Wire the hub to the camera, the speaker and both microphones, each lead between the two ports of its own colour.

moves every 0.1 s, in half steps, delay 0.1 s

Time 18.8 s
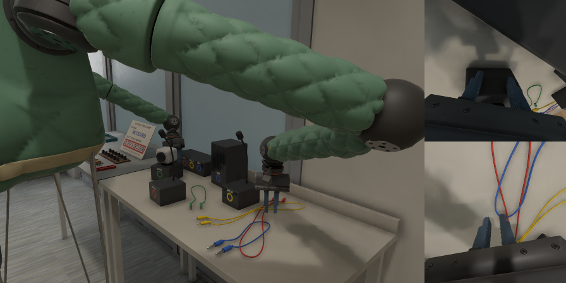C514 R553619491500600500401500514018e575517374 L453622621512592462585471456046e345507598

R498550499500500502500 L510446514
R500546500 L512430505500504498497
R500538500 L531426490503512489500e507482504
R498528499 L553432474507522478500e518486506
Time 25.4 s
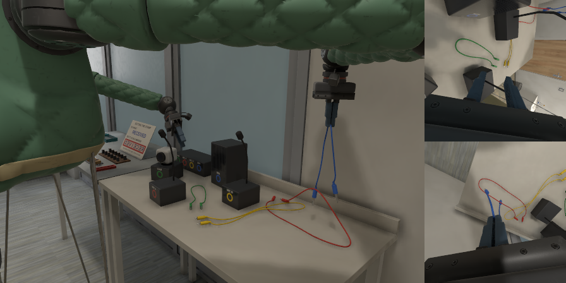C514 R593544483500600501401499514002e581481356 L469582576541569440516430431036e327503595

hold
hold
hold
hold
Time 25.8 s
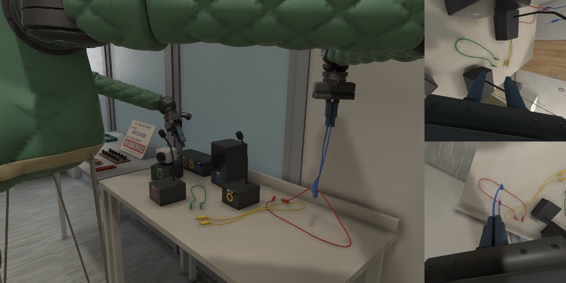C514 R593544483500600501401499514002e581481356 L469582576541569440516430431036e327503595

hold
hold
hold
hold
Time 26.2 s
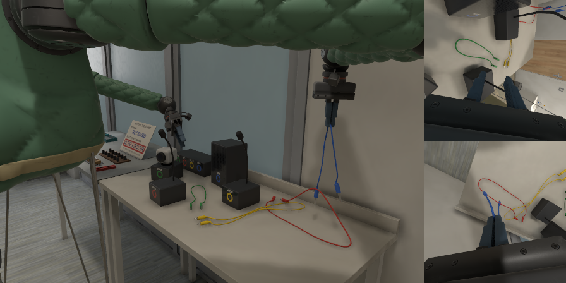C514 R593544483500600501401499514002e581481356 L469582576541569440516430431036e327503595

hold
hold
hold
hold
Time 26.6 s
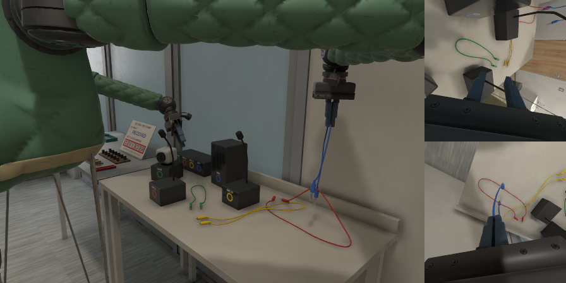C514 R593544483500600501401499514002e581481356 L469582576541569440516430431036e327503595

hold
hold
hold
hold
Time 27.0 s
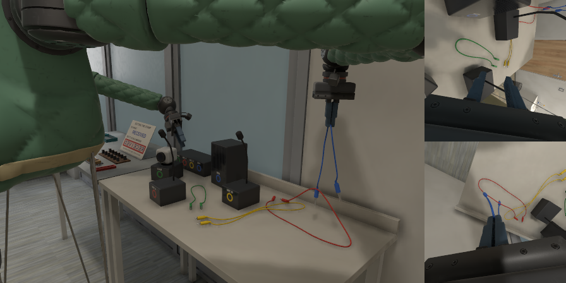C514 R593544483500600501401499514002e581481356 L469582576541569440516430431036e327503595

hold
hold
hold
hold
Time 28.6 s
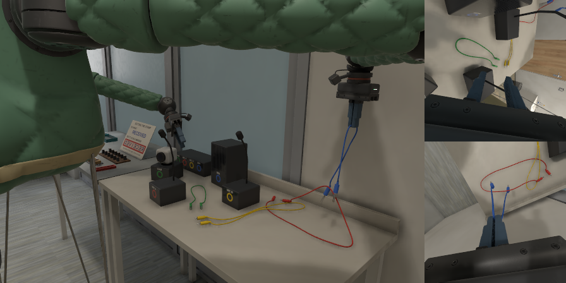C514 R611544484499600500453499588002e581482360 L469582576541569440516430431036e327504595

R507500496500514498500
hold
hold
hold
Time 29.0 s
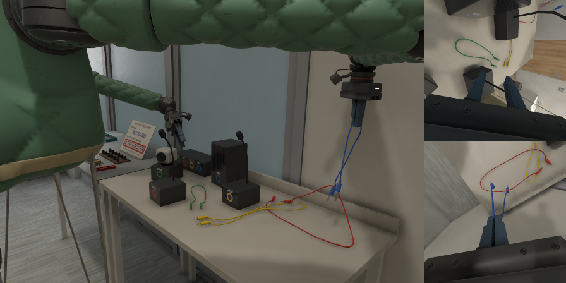C514 R613544484500600500462500592002e581482361 L469582576541569440516430431036e327503595

hold
hold
hold
hold
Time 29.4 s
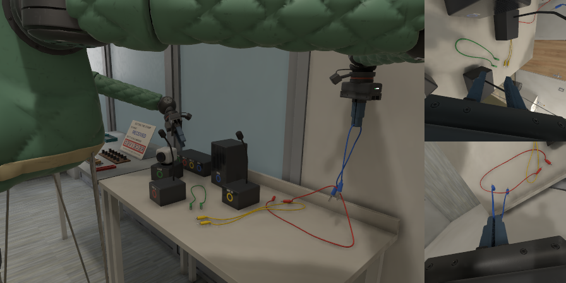C514 R613544484500600500461500592002e581482361 L469582576541569440516430431036e327503595

hold
hold
hold
hold
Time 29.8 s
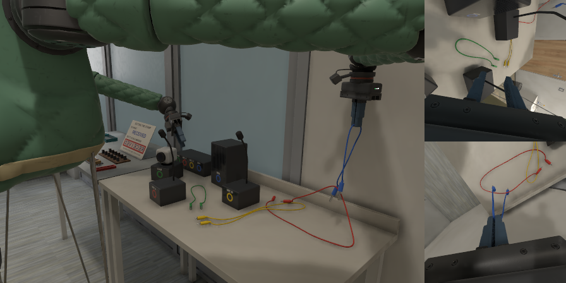C514 R613544484500600500461500592002e581482361 L469582576541569440516430431036e327503595

hold
hold
hold
hold
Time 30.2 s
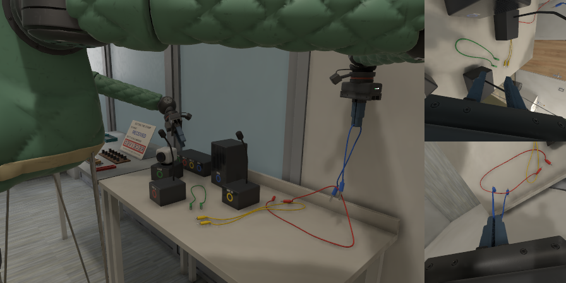C514 R613544484500600500461500592002e581482361 L469582576541569440516430431036e327503595

hold
hold
hold
R497524497
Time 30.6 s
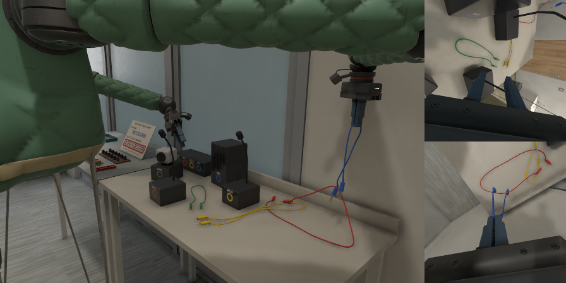C514 R613544484500600500461500592002e581482361 L469582576541569440516430431036e327503595

R495552495
R493572496
R492574494
R481566488
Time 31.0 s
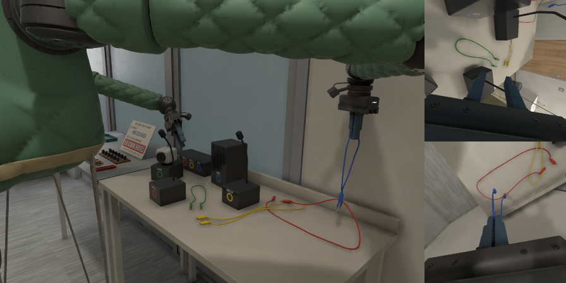C514 R612556484500600500461500592002e581486361 L469582576541569440516430431036e327503595

R468548481
R462534479
R461528477
R466532480500500502500e499514502
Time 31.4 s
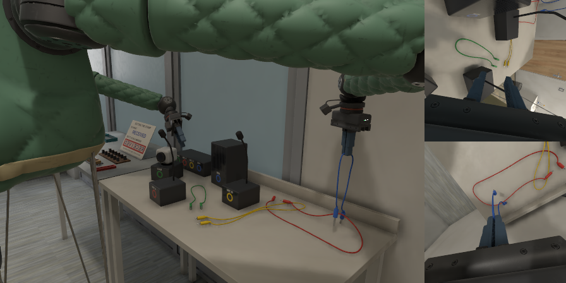C514 R606567481500600500461500592002e580491358 L469582576541569440516430431036e327503595

R474538486e499512504
R481544488
R483546490
R485540489
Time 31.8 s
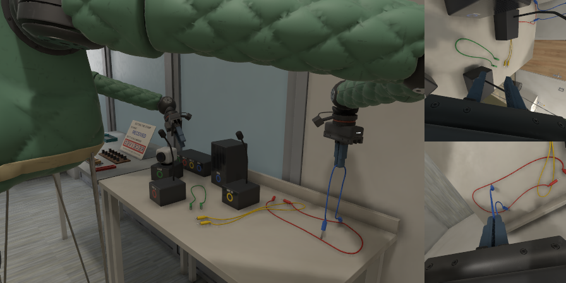C514 R600576478500600500461500592002e579493355 L469582576541569440516430431036e327503595

R490528492
R501494498
R514460505
R521440509
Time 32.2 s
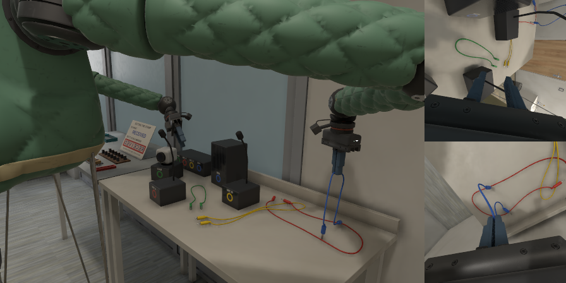C514 R600578477500600500461500592002e579495355 L469582576541569440516430431036e327503595

R523434511
R521426509
R514420505
R504414501e505470513
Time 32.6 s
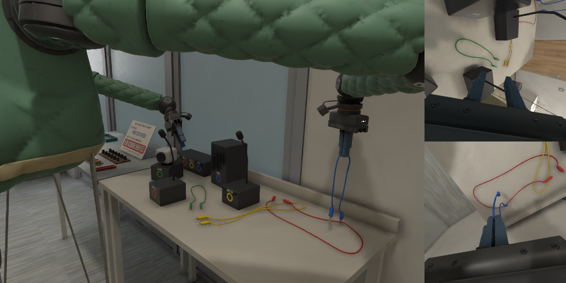C514 R605564480500600500461500592002e580491356 L469582576541569440516430431036e327503595

R497412497e505470511
R497424495e504474507
R497442495 Le517506504
R497466497
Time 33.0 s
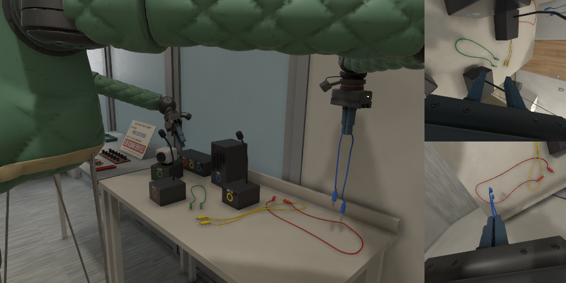C514 R605548480500600500461500592002e580484355 L469583576541569440516430431036e327503595

hold
hold
hold
hold
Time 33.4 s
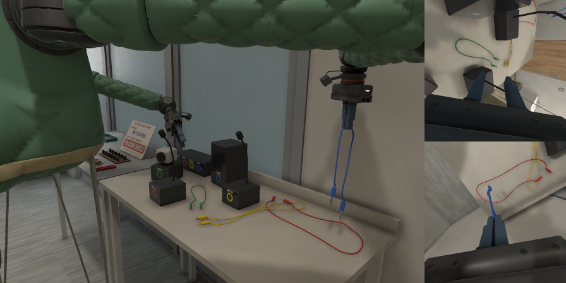C514 R604545480499600500461500592002e580482355 L469582576541569440516430431036e327503595

hold
hold
hold
hold
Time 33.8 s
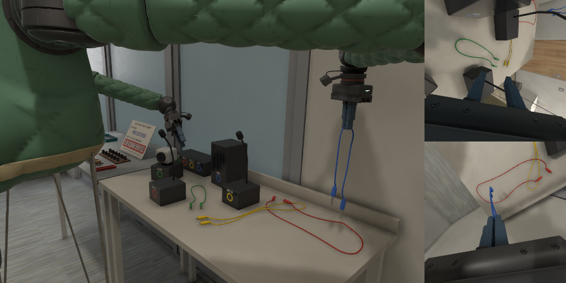C514 R604545480500600500461500592002e580482354 L469582576541569440516430431036e327502595

hold
hold
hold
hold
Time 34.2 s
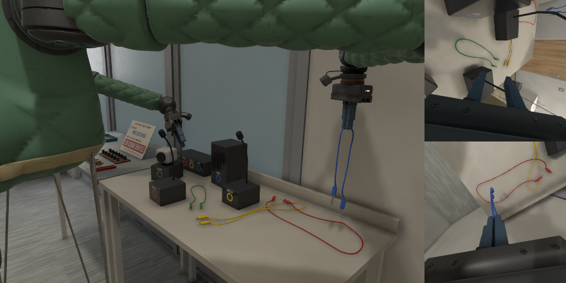C514 R604545480499600500461500592002e580482354 L469582576541569440516430431036e327502595

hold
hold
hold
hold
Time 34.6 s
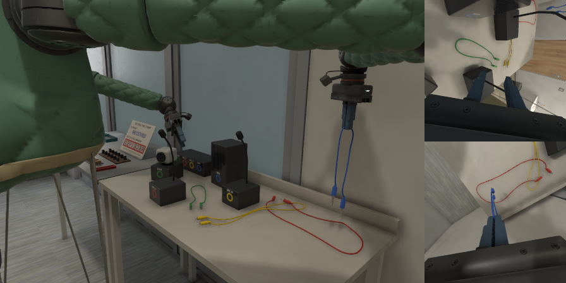C514 R604545480500600500461500592002e580482354 L469582576541569440516430431036e327502595

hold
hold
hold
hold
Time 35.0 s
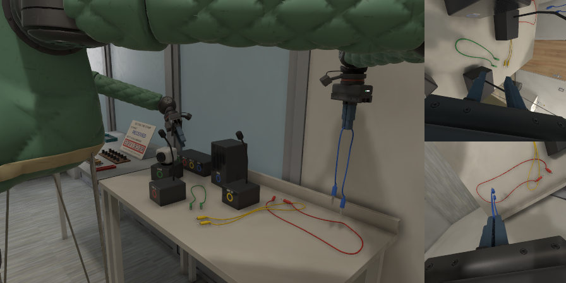C514 R604545480499600500461500592002e580482354 L469582576541569440516430431036e327502595

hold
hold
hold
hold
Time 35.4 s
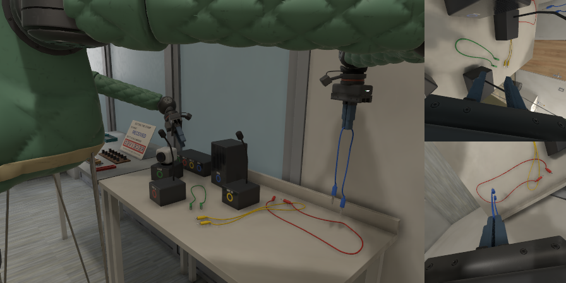C514 R604545480499600500461500592002e580482354 L469582576541569440516430431036e327502595

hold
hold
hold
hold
R481500474
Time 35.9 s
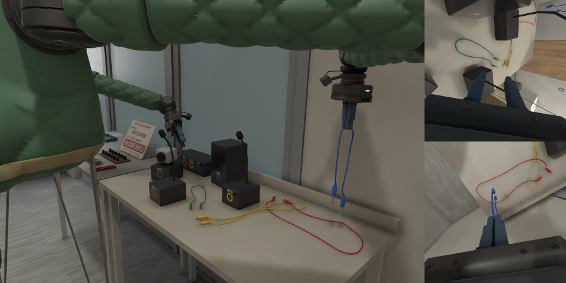C514 R604545480499600500461500592002e580482354 L469582576541569440516430431036e327502595

R462504450
R449506430502502500500
R443506422
R442506420500502500500
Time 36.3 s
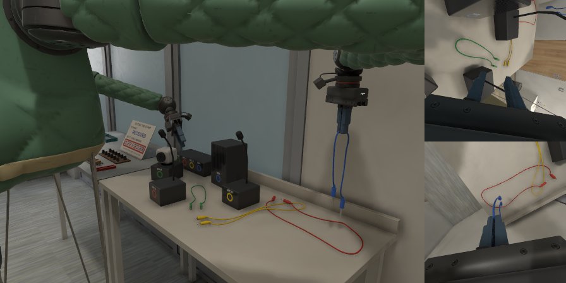C514 R596547469500600501462499593002e578482345 L469582576541569440516430431036e327502595

R443508424499502502500
R441510422499502502500
R442508424
R442506424500502500500
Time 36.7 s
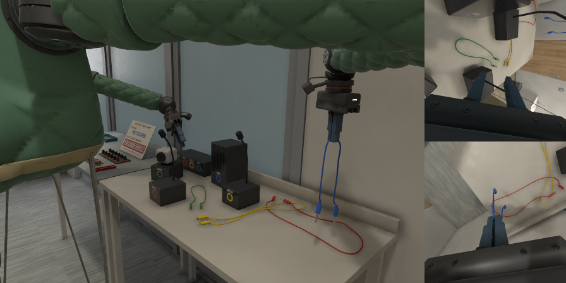C514 R584549452500600501463499593002e573483328 L469582576541569440516430431036e327503595

R441508422500504500500e471496441
R441508420e468492438
R441508422e466494439
R442512426500502502500e466494447
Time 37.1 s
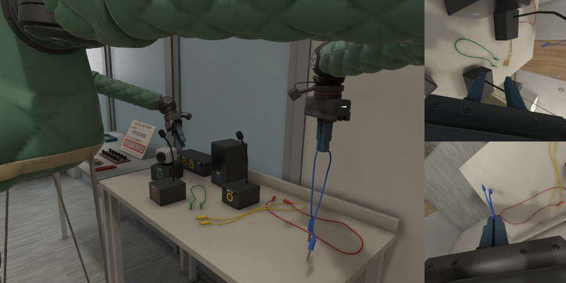C514 R571551435500600501465499594002e565481311 L469582576541569440516430431036e328502595

R446518435e467498453
R458536457e482508478
R472554487498500500500e506512509
R481562515
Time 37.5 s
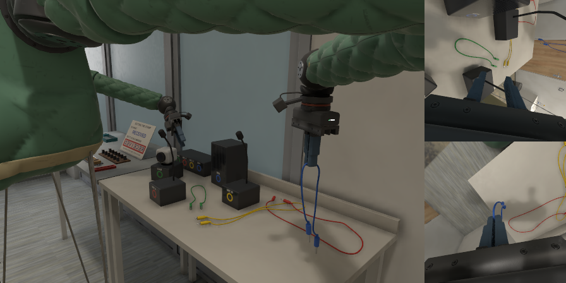C514 R561558424500600501466499594002e557480299 L469582576541569440516430431036e328502595

R485558537
R482556552
R478554561
R477552566
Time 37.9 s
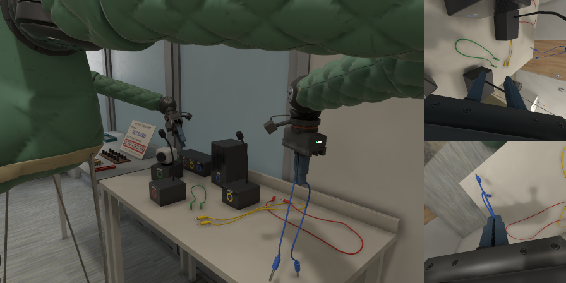C514 R558571433499600500466500594002e563485308 L470582576541569440516430431036e328503595

R477554564
R476556562
R479562565
R479564565
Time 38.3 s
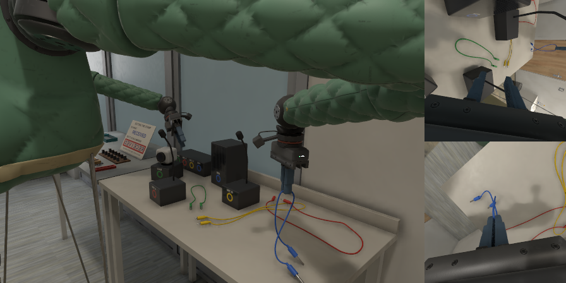C514 R553584447499600500466500594002e570494324 L469582576541569440516430431036e328503595

R479564565e523544589
R479564563e518542588
R479564563e514544589
R481562556
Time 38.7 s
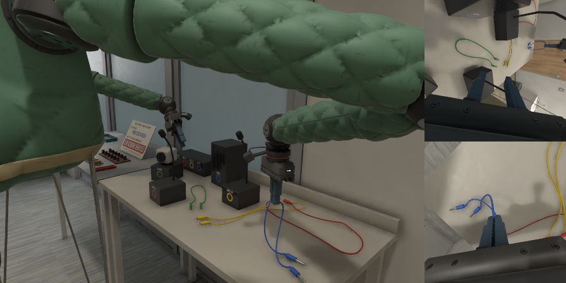C514 R549598462499600500466500594002e575503342 L469582576541569440516430431036e328502595

R481562554
R483562554
R482562552
R485564553e496544575
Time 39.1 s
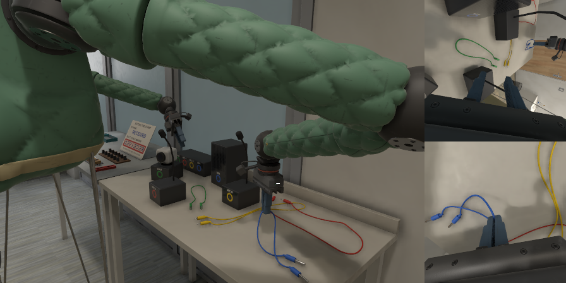C514 R545613474499600500466500594002e575513357 L469582576541569440516430431036e328503595

R484564551e492544576
R486558549e491542568
R486554543e488540565
R487544532
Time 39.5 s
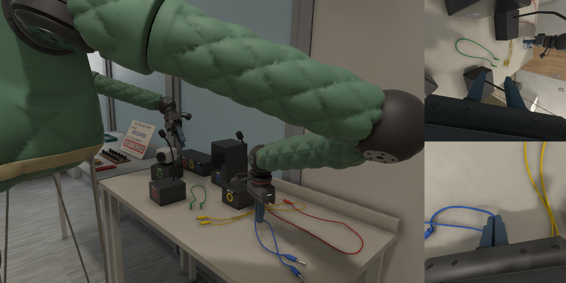C514 R542627486499600500466500594002e574521372 L469583576541569440516430431036e328503595

R491530523
R497514511
hold
hold
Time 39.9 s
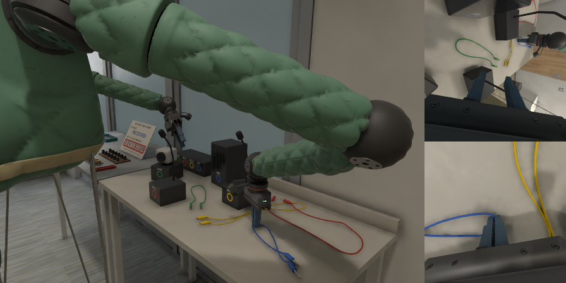C514 R540633490500600500466500594002e572526378 L469582576541569440516430431036e327502595

hold
hold
R498498499500516500500
R496498501500532500500
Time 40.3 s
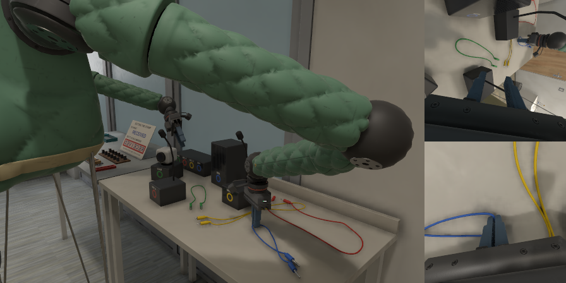C514 R540633490500600500467500594002e572526378 L469582576541569440516430431036e327502595

R496498501500546500500
R497496503502556500500e491520506
R496496501500560500500
R496496501500560500500
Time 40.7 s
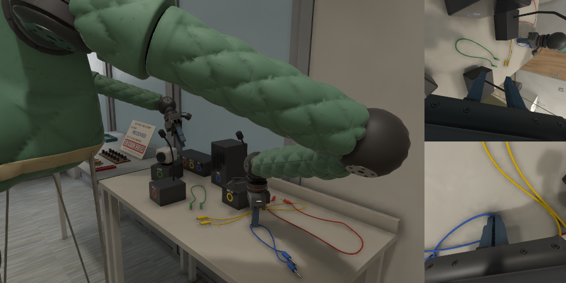C514 R540633491500600500504500600002e571530377 L469582576541569440516430431036e327503595

R497498503500560500500
R497498503500562500500
R497498503500558500500e489520507
R497498503500554500500
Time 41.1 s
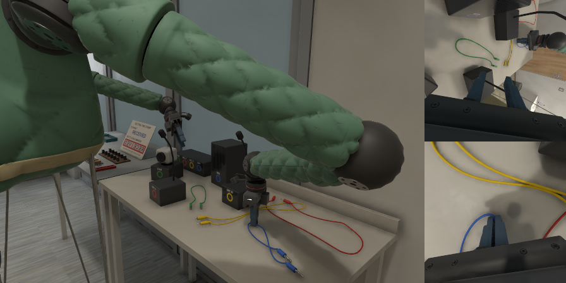C514 R539632492500600500547500588002e568535376 L469582576541569440516430431036e327503595

R496498501500544500500
R498498499500530500500
R500498498502516500500
hold
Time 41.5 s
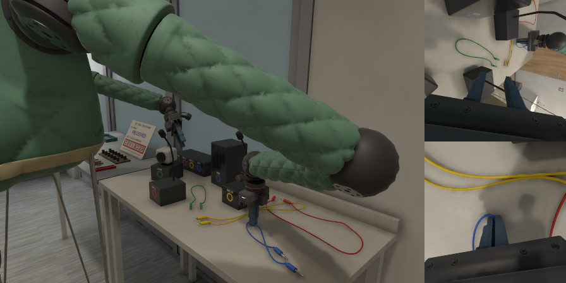C514 R538633493500600500571500571002e567538375 L469582576541569440516430431036e328502595

R500498498500500500500
hold
R500498498500500500524
hold
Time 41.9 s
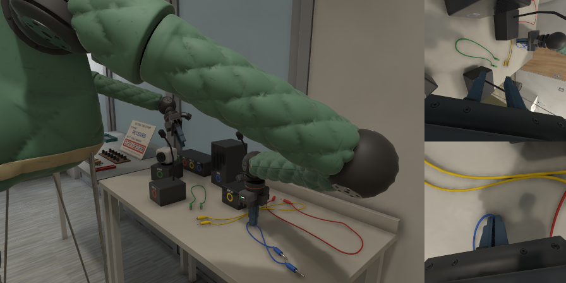C514 R538633493500600500571500570002e566538375 L469582576541569440516430431036e328502595

hold
hold
hold
hold
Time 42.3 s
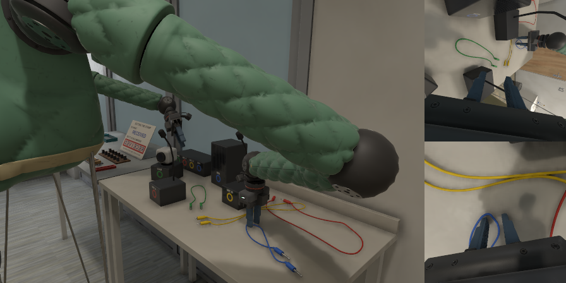C514 R538633493500600500571500570026e566538375 L469582576541569440516430431036e328502595

R500492498
R500468498
R500440498500496500500e514474505
R490424501500484500500e517468510
R479426505500470500500e517468518
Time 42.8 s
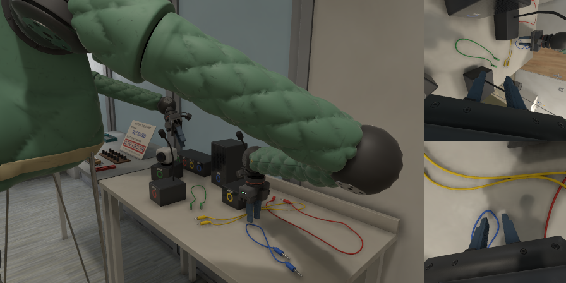C514 R538626493500600500570500571026e568535375 L469582576541569440516430431036e328502595

R468446512500456500500e512476532
R461462518500444500500e508482541
R452476521500440500500e504488548
R452484521500442500500e503490551
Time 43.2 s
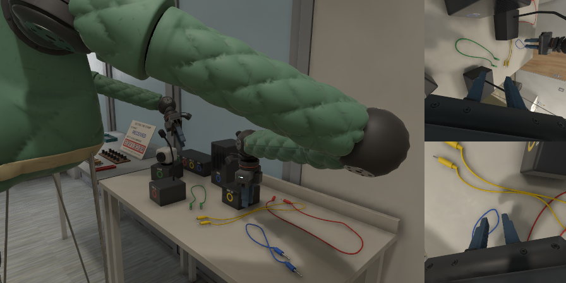C514 R532614496500600500545500589026e571529379 L469582576541569440516430431036e327503595

R450486523500440500500
R448488523500440500500
R448490523500440500500
R448492523500440500500
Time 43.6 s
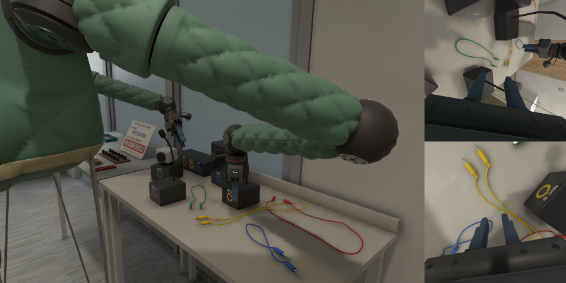C514 R521612501500600500501500600026e571527389 L469582576541569440516430431036e328502595

R449494525500440500500e497490561
R450496523500440500500e495488563
R453496524500442500500e493490562
R448498523500440502500e490492560
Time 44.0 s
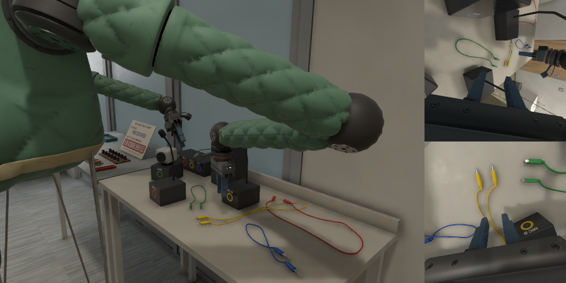C514 R510611507500600500457500591026e571525400 L469582576541569440516430431036e328503595

R451498525502440501500e489492561
R452502522502442500500
R450504521500440500500
R450506523500440500500
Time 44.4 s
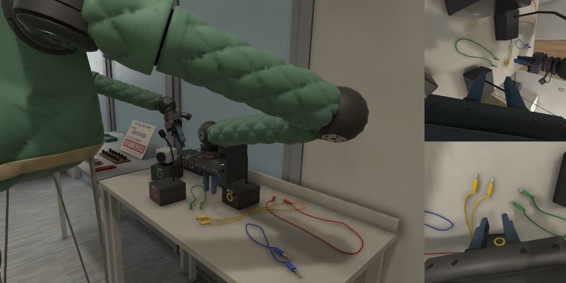C514 R499611513500600500422500563026e569523412 L469582576541569440516430431036e328502595

R452510522500442500500
R452514521500442500500e479494563
R457520519502444500500e480494559
R461522518502446500500
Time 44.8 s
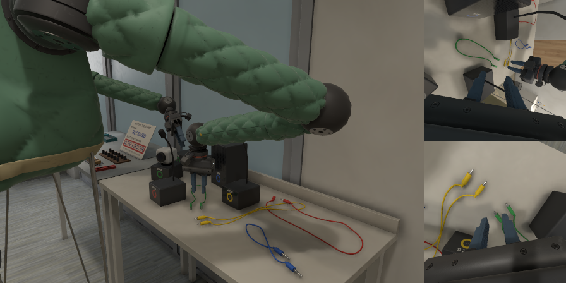C514 R489614518500600500403500522026e565521425 L469582576541569440516430431036e328502595

R470520512500458500500
R481514507500472500500
R490506501500486502500
hold
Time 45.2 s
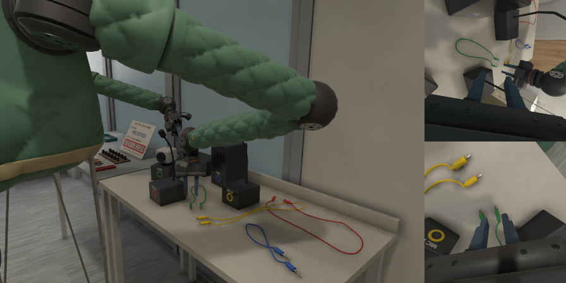C514 R482619522500600500400500490026e562521433 L469582576541569440516430431036e328503595

hold
R500498498
R500502498
R501518498
